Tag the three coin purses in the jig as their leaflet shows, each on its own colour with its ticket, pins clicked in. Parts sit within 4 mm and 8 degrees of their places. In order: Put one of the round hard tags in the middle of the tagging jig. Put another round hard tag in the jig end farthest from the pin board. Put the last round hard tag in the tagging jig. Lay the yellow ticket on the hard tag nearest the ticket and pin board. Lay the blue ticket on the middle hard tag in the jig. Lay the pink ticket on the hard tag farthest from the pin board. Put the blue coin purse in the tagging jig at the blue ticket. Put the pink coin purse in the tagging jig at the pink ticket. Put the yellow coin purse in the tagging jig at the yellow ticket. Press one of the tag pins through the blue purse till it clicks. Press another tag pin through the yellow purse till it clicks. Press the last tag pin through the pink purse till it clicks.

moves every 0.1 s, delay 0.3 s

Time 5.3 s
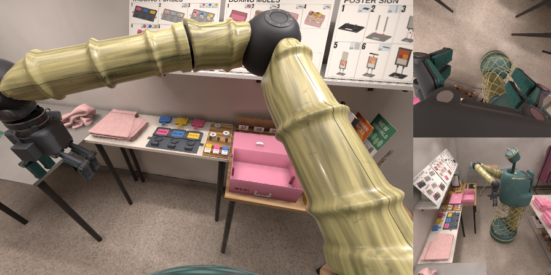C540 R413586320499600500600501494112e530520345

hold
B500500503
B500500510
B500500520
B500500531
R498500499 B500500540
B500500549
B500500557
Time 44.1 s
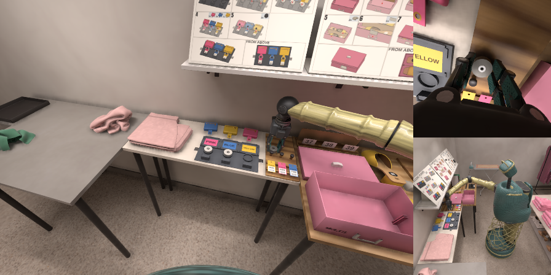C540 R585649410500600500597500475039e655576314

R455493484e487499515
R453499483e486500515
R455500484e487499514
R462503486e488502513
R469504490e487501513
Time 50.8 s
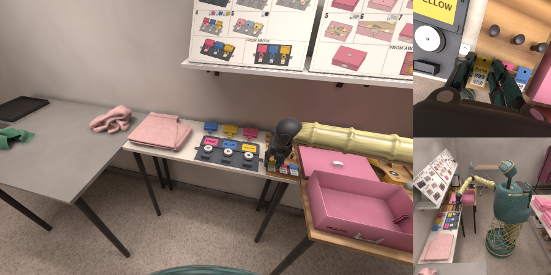C540 R576648385506597523597500475039e666573299

R500499500500500499496
hold
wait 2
R499494500
R497487500
R488480504
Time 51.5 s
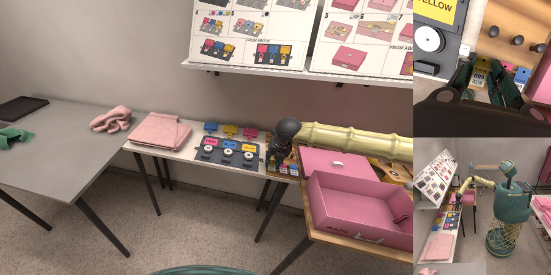C540 R576648385507597523597499475034e666573299

R477477508
R466484512e482494527
R460495514e475498534
R461501514e476501532
R467501512
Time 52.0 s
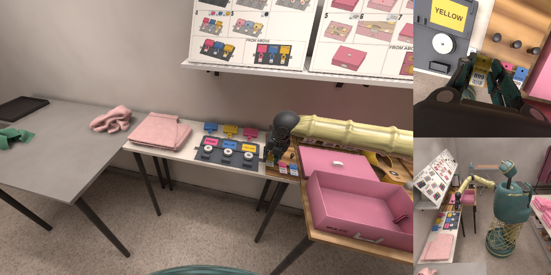C540 R571640387506597523597500475034e663569303

R476505508
R484509505
R491509502501499501500
R496507501
R499503500500500500500
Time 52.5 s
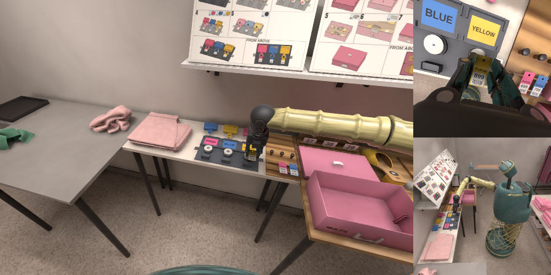C540 R553640393507597523597499475034e651569319

hold
hold
hold
R500500499
hold
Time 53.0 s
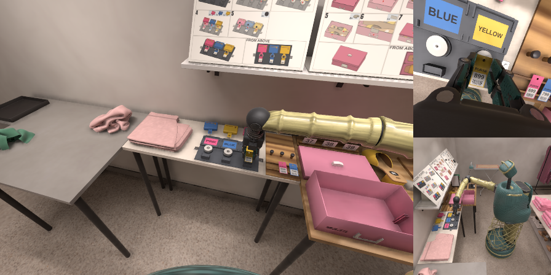C540 R550643394506597523597500475034e649570321

R500500500
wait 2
R499502500
R499505500
R499506500
R499506500
R500505500
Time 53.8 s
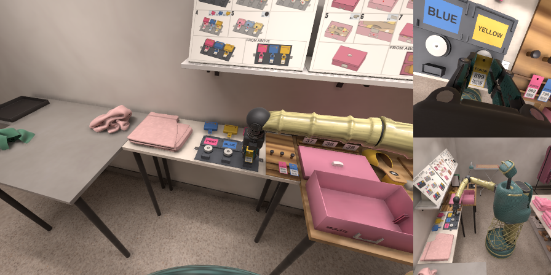C540 R550644394506597523597500475034e649570321

R500504500
hold
R500501499
hold
hold
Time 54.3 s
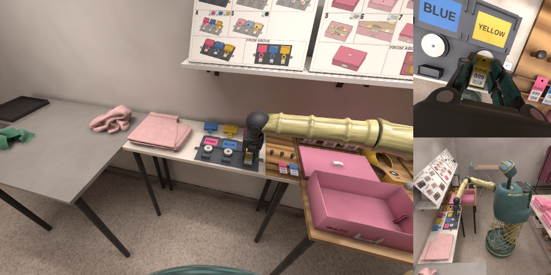C540 R550647394506597523597500475034e649572321

R500500500
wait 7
R500500500500500500510
R500500500500500500507
hold
hold
R499498500
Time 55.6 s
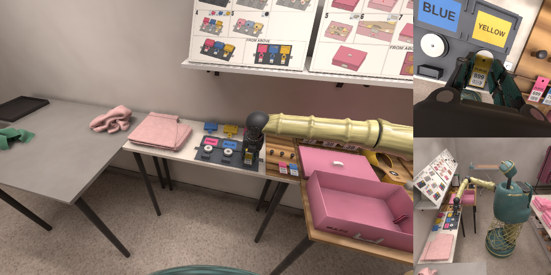C540 R550647394506597523597500475043e649572321

R499493500
R502487499
R514482495
R528481491
R541488487e527498467
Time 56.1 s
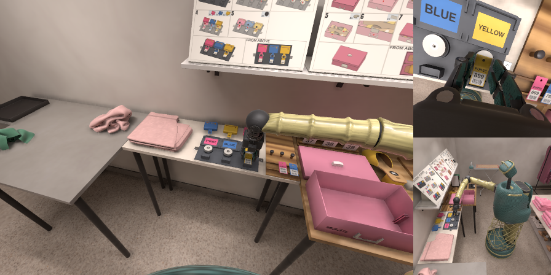C540 R550645394506597523597500475041e649571321

R549496485e532503459
R551501484e531504456
R551500484e528505456
R549499485e526504456
R546499486e522503459
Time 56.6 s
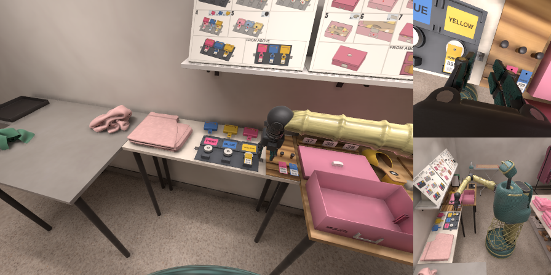C540 R570639388506597523597500475041e661568307

R540501488e518506464
R533503490e513504471
R523508493
R514511495
R506510498
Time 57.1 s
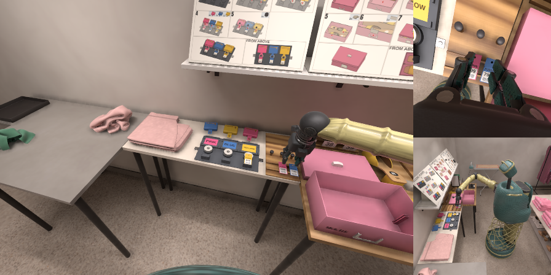C540 R595640381506597523597500475041e674572284

R502507499
R500504500
R499501500
hold
hold
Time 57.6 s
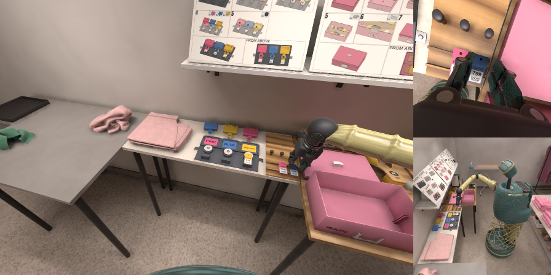C540 R601644379506597523597500475041e677573277

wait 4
R498499500
hold
hold
R500500500
hold
R499503500
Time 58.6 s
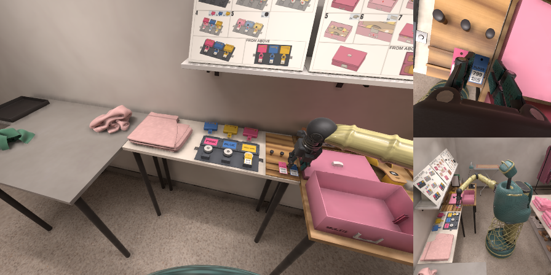C540 R600644379506597523597500475041e677573278

R499507499
R499509499
R499508499
R499505500
R500502500
hold
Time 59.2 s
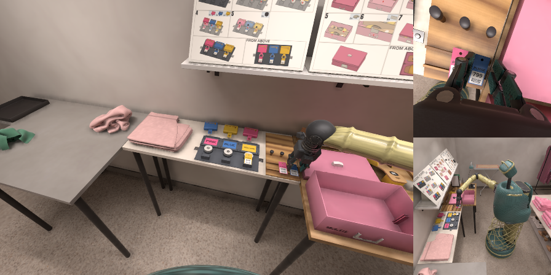C540 R600647379506597523597500475041e677574278

R500499500500500500490
R499499500
hold
hold
hold
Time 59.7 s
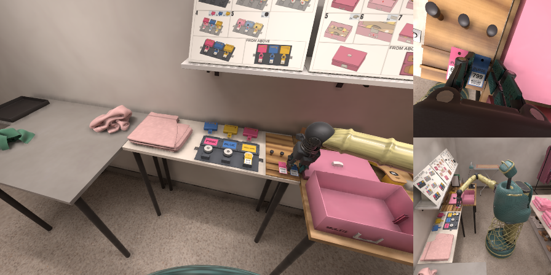C540 R600649379506597523597500475040e677574278

R500500500500500500496
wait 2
R499493500
R497486500
R486479503
R473477507e492494520
R460485512e485495534
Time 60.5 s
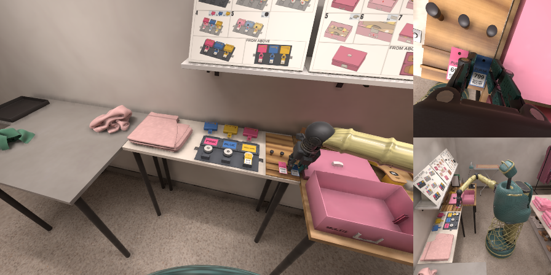C540 R600648379506597523597500475034e677574278

R451495515e478494544
R447499516e475496547
R447499515
R447499515
R446501515
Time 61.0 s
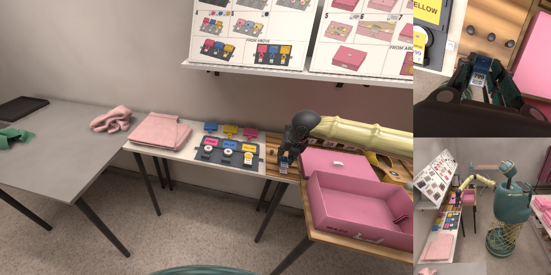C540 R584639383506597523597500475034e670569292

R447500515e466500542
R447500515
R450500514
R452499513
R457499512e468501528
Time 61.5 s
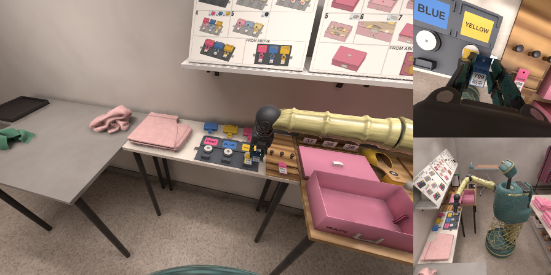C540 R555639392506597523597499475034e653568317

R465500510e473502522
R474505507e480504516
R482508505
R490509502
R497508501
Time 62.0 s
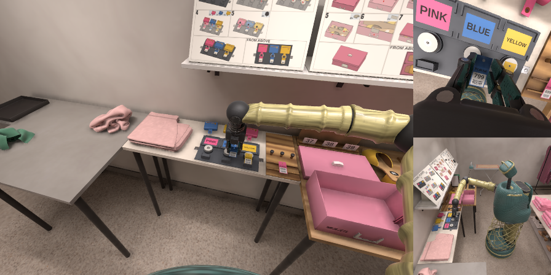C540 R531639399506597523597500475034e634567334

R500504500
hold
hold
hold
hold
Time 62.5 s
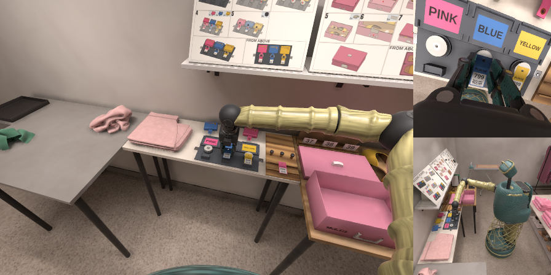C540 R525643400506597523597500475034e630569337

R500502500
R499505501
R499506501
R499506500
R500505499
R500504499
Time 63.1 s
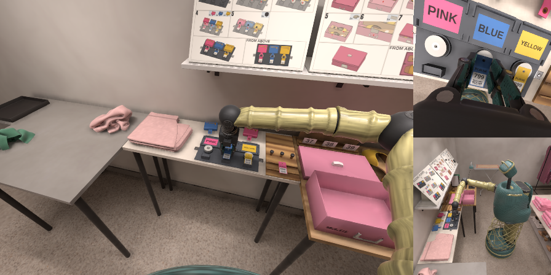C540 R525645401506597523597500475034e630570338

R500502500
hold
hold
R500500500500500500510
R500500500500500500507
hold
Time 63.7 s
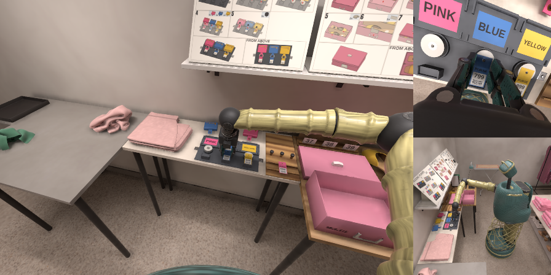C540 R525647400506597523597500475034e629571338

hold
R499496500
R499490500
R507484498
R520481494e518492486
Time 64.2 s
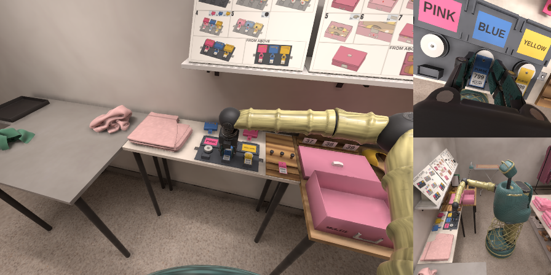C540 R525647400506597523597500475041e630571338

R534484489e529495477
R546493486e537499469
R552498485e540502464
R552500484e540503461
R552500484e537503460
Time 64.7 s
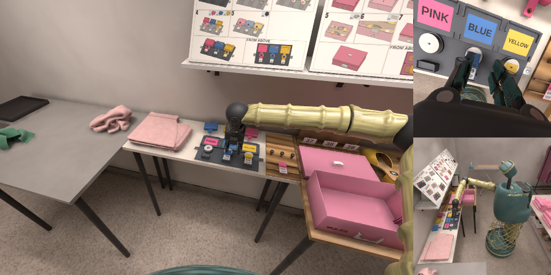C540 R534639398506597523597500475041e637567332

R552500484
R551500485
R548500485
R544500487e525504461
R539500489e521505465
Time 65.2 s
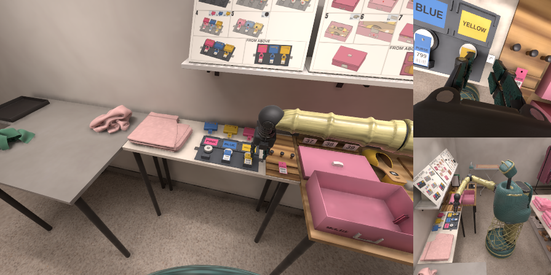C540 R563639389506597523597500475041e658569310

R530504491e514506475
R519510494
R510513497
R504510499
R501505500
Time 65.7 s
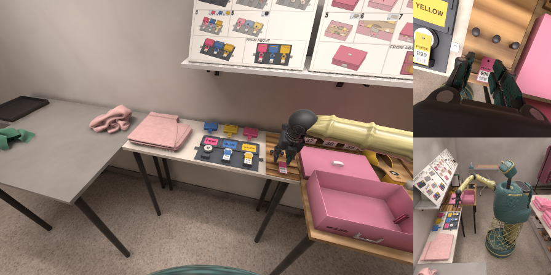C540 R585640383506597523597500475041e671571290

hold
hold
R499500499
hold
hold
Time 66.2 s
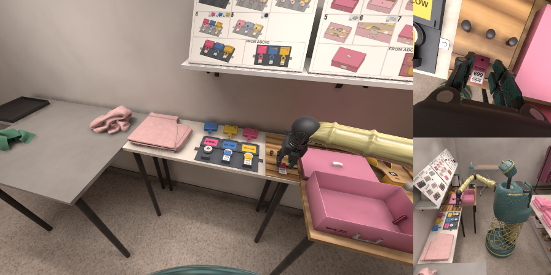C540 R588645382506597523597500475041e672573288

hold
R499505500
R499509499501499500500
R499510499
R499507500
R499503500
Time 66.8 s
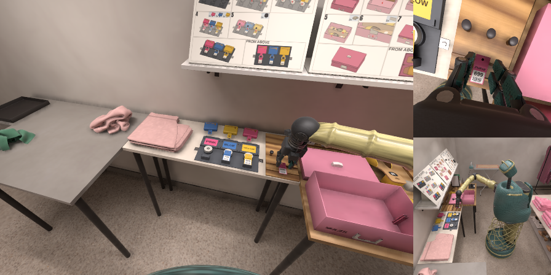C540 R588646382506597523597500475041e672573288

hold
R500499500500500500490
hold
R499500500
hold
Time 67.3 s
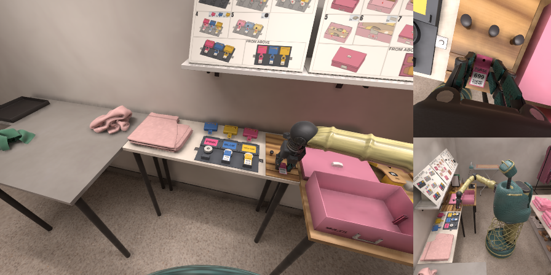C540 R588649382506597524597500476041e672574288

hold
R500500500500500500496
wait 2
R499494500
R498487500
R490479502
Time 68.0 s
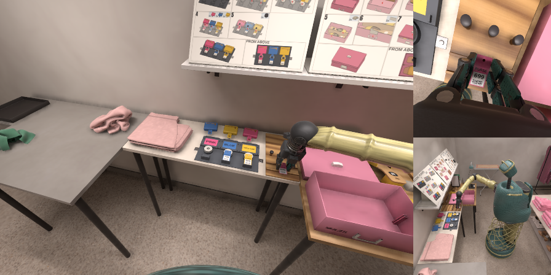C540 R588649382506597524597500476034e672574288

R480476506
R466483510e484494529
R456494513e476497540
R451500514e474497542
R451500514500500500500e472497541
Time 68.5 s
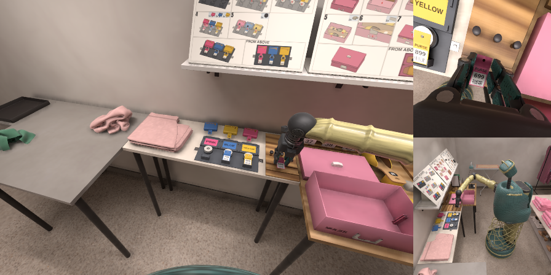C540 R582640384506597524597500476034e670571291

R451499513e468497541
R451499514e466498540
R450499514e465498538
R451500513e464500536
R451500513e463501534
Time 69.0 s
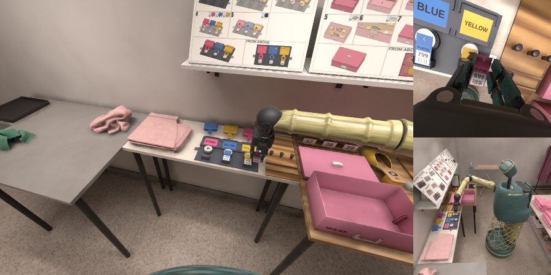C540 R556640391506597523597500476034e655569314

R451500514e460498533
R451500514e460501531
R452499513e461501528
R455500512e461499525
R458501512e463502522
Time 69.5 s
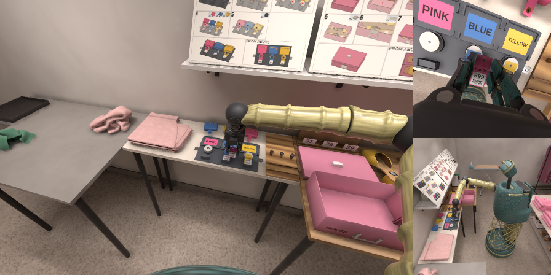C540 R528640399506597523597500476034e635568333

R463500511
R470501508
R478505505
R486508504
R493509502
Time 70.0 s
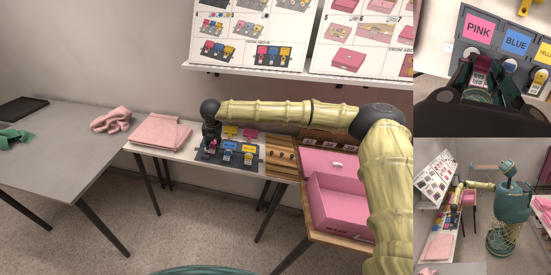C540 R506640405506597523597500476034e614569347

R498507500500501500500
hold
hold
hold
hold
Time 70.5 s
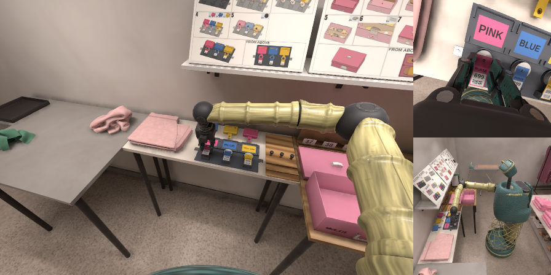C540 R500644407506597523597500475034e608571350

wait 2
R500503500
R500505501
R500507501
R499507500
R499506499
R500504499e500505500
R500502500e500504500
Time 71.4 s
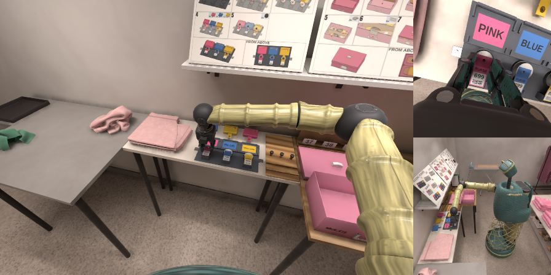C540 R501647407506597523597500475034e607572350

Re500501500
hold
hold
hold
hold
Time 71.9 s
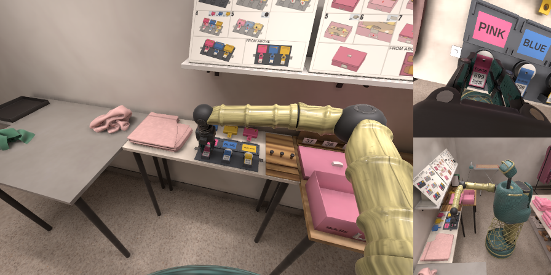C540 R501647407506597523597500475034e607572350

R500500500500500500510
R500500500500500500507
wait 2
R500497499
R500492499
R500486505
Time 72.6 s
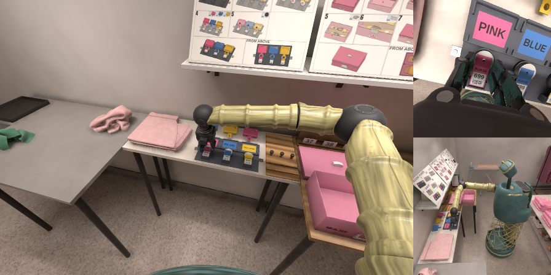C540 R501647407506597523597500475041e607572350

R501481515498499500500
R502485527496498500500e493498503
R503494539495497501500e487506506
R504502547495496501540
R505504549495496501540
